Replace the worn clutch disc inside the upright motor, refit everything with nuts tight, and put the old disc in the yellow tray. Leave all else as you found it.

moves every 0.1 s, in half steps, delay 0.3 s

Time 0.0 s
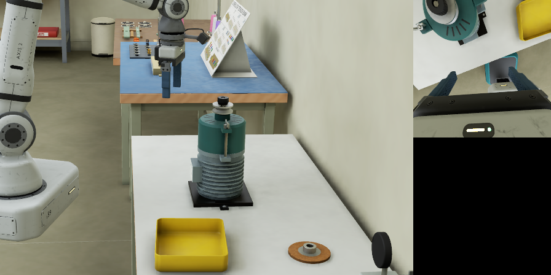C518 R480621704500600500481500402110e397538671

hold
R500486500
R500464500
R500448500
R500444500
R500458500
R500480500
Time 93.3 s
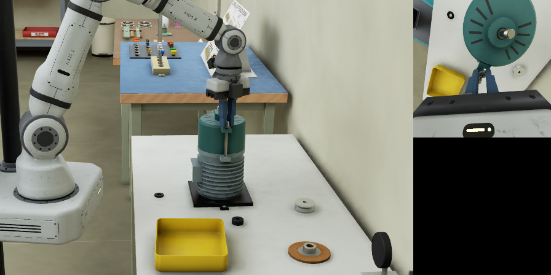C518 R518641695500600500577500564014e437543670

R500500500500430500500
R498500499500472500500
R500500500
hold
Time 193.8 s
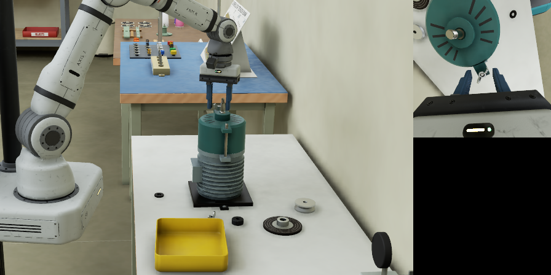C518 R513641736500600500401500512044e442548687

R500500500500382500500
R500500500500382500500
R500500500500384500500
R500500500500384500500
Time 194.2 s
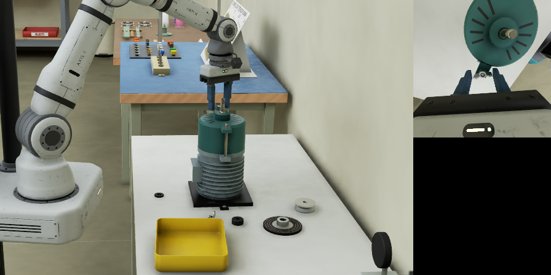C518 R513641736500600500424500435044e442548687

R498500499500384500500
R498498499500384500500
R500498500500384500500
R500500500500384500500
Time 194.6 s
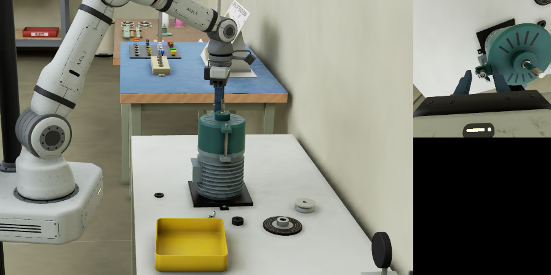C518 R513641736500600500508500400044e442548687

R500500500500384500500
R500500500501382498500
R500498500501382498500
R501500498500384500500
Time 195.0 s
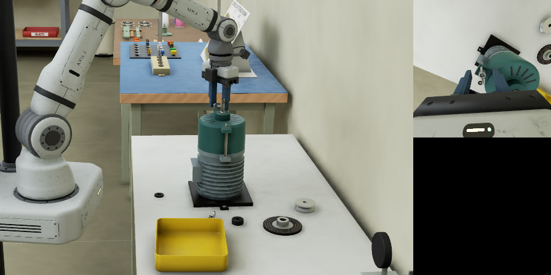C518 R513641736500600500572500431044e442548687

R500500500498384499500
R500500500500384500500
R498498499500384500500
R501498498500384500500
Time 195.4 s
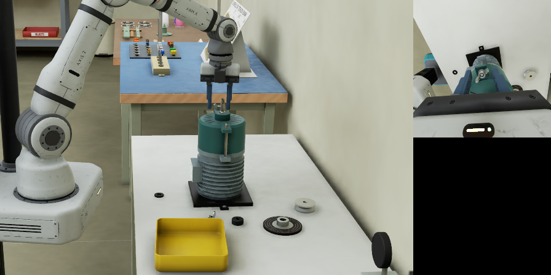C518 R513641736500600500598500517044e442548687

R500500500501382498500
R499500502501382498500
R500500500500384500500
R500500500500386500500
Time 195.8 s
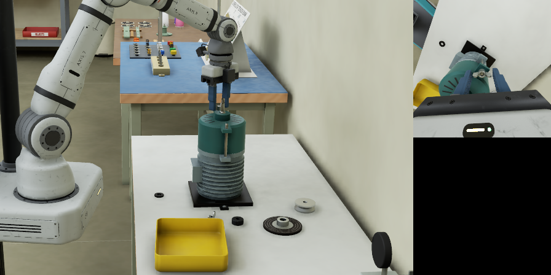C518 R513641736500600500562500579044e442548687

R500500500500396500464
R498498499500432500500
R500498500500470500500
R500500500500492500500
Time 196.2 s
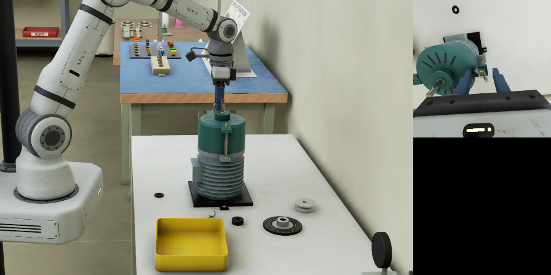C518 R513641736500600500476500597044e442548687

hold
hold
hold
hold
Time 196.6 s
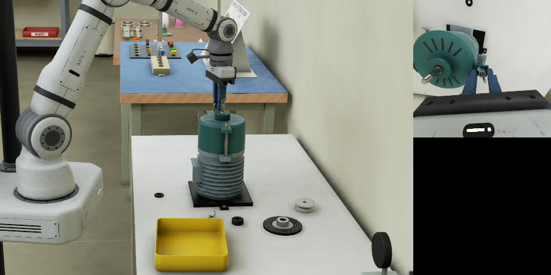C518 R513641736500600500463500593017e442548687

hold
R500500500500546500500
R500500500500592500500
R500500500500616500500
R500500500500616500500
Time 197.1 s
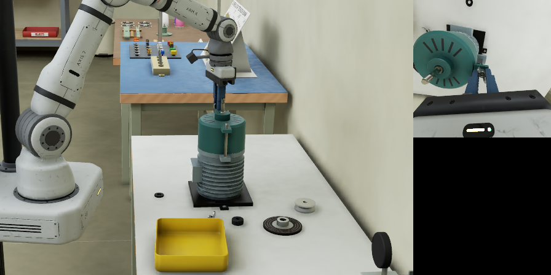C518 R513641736500600500474500596014e442548687

R500500500500616500500
R500500500500616500500
R500500500500618500500
R499500502500618500500
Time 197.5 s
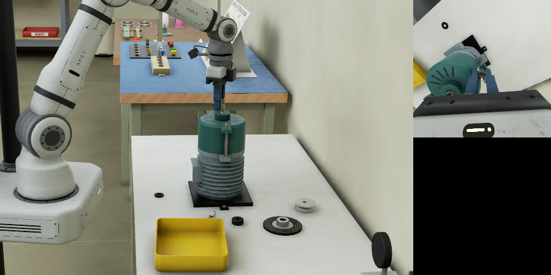C518 R513641736500600500544500590014e442548687

R499500502500616500500
R499500502500616500500
R499500502500616500500
R499500502500618500500
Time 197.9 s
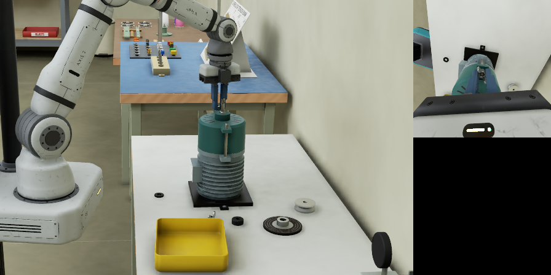C518 R513641736500600500596500528014e442548687

R499500502502618501500
R500500500502616501500
R502500501500616500500
R502500501500616500500
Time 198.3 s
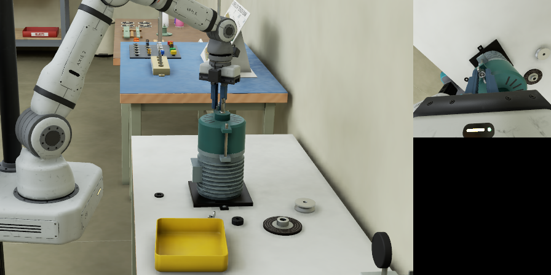C518 R513641736500600500585500448014e442548687

R502500501500618500500
R502500501500618500500
R502500501500616500500
R502500501500616500500
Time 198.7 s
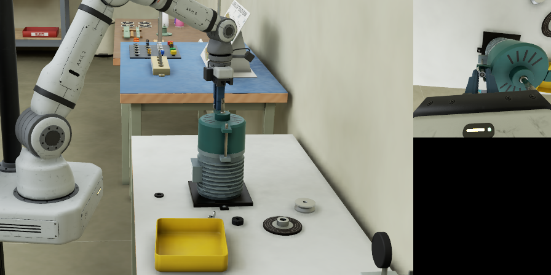C518 R513641736500600500519500402014e442548687

R502500501500616500500
R500500500500618500500
R500500500500618500500
R500500500500616500500
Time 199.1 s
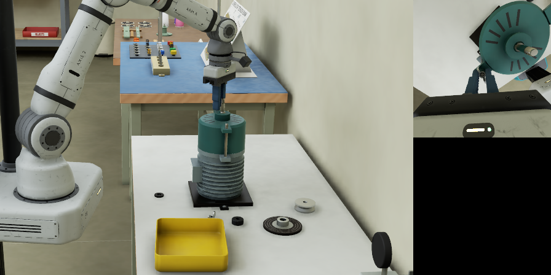C518 R513641736500600500440500420014e442548687

R500500500500616500500
R501500498500616500500
R500500500500618500500
R500500500500610500529
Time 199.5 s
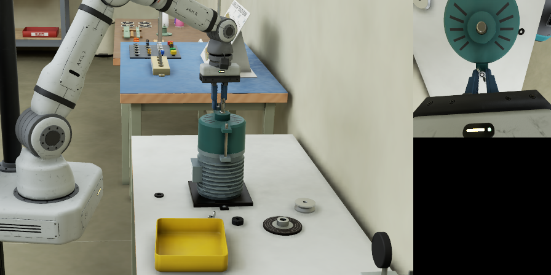C518 R513641736500600500400500490014e442548687

R500500500500570500500
R500500500500528500500
hold
hold
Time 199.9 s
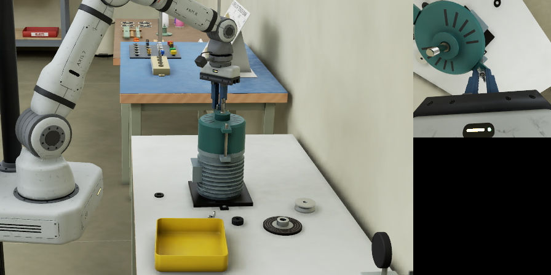C518 R513641736500600500423500564014e442548687

hold
hold
hold
R500498500500492500500
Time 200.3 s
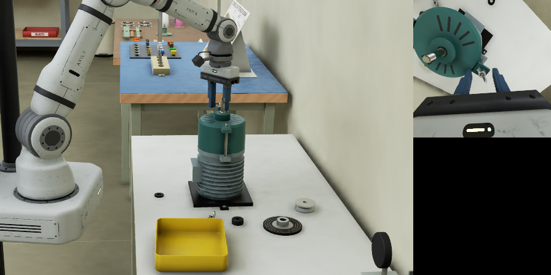C518 R513641736500600500426500568043e442548687

R500498500500454500500
R498500499500412500500
R498500499500388500500
R500500500500384500500
R500498500500384500500
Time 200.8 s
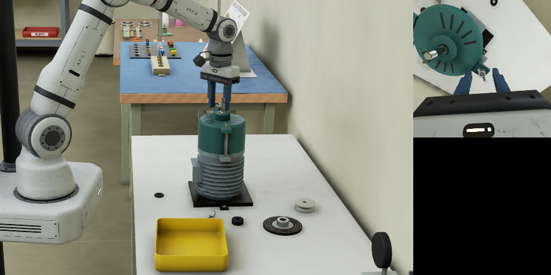C518 R513641736500600500414500551043e442548687

R500500500500384500500
R500500500500384500500
R500500500500384500500
R500500500500382500500
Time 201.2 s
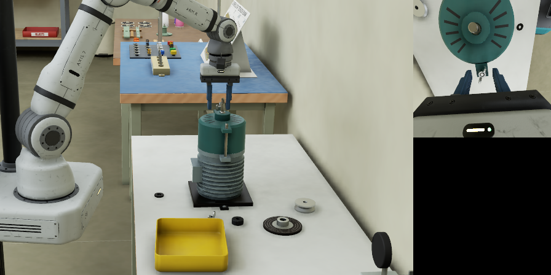C518 R513641736500600500402500481043e442548687

R500500500500382500500
R500500500500384500500
R500500500500384500500
R500498500500384500500
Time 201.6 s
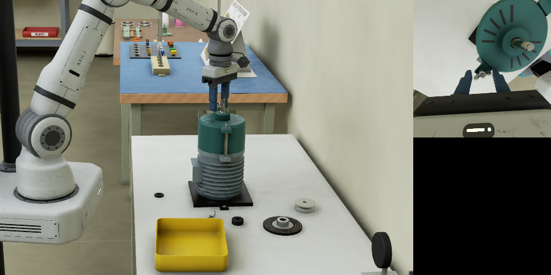C518 R513641736500600500448500415043e442548687

R501498498500384500500
R500500500500384500500
R498500499500384500500
R498500499500382500500
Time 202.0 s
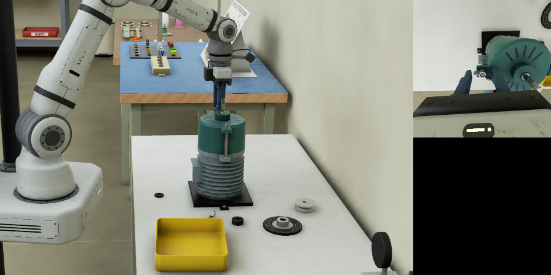C518 R513641736500600500528500404043e442548687

R500500500500382500500
R500500500500384500500
R500500500501384498500
R500498500501384498500
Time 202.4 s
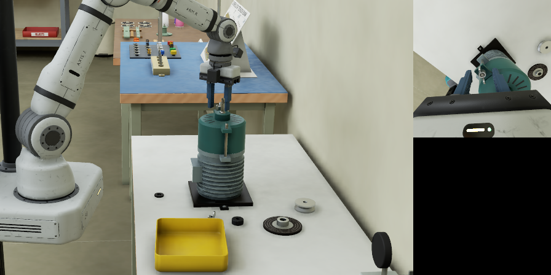C518 R513641736500600500590500457043e442548687

R500498500500384500500
R500500500500384500500
R500500500500384500500
R500500500500384500500
